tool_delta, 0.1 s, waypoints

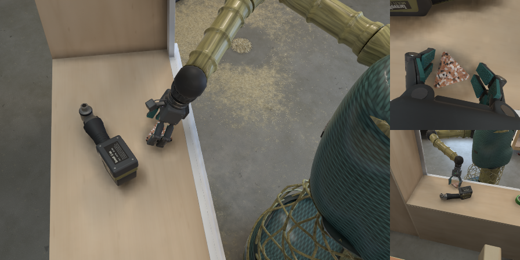R -63 1050 756, -42 91 -3, -7 0 100, 90. Camera 1846, 4 81 59, 100 -5 0

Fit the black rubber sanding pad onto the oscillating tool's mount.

R500500500500500500460
